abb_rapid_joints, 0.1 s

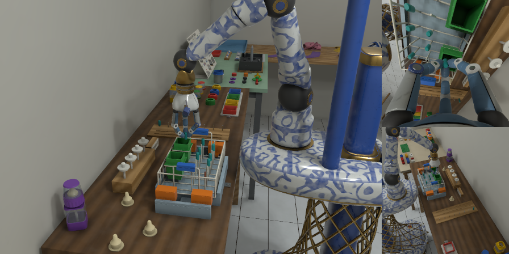R joints -65 20 -55 121 21 49 11, 412 112 168, 0 0 -100, 98 -22 1, 4, tips 0 -12 146, 11 7 147, -5 3 145. Torso joints 584. Base. Camera 121 1182 686, 23 -88 -41, -97 -24 -1
MoveAbsJ [-65.2,19.7,-54.6,120.9,21.0,49.1,10.9], vmax, fine, tool0;
g_MoveTo 4.3;
Set_thumb [0.0,-12.1,146.2];
Set_index [10.8,6.5,146.7];
Set_middle [-5.1,2.8,145.1];
Set_torso [583.9];
Set_base [0.0,0.0,0.0];

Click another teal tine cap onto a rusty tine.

MoveAbsJ [-76.1,18.9,-55.8,121.1,20.6,50.0,20.9], vmax, fine, tool0;
g_MoveTo 0.0;
Set_thumb [0.0,-1.7,141.1];
Set_index [-1.2,-7.4,137.7];
Set_middle [2.9,0.8,141.1];
Set_torso [583.0];
Set_base [0.0,-0.1,0.0];
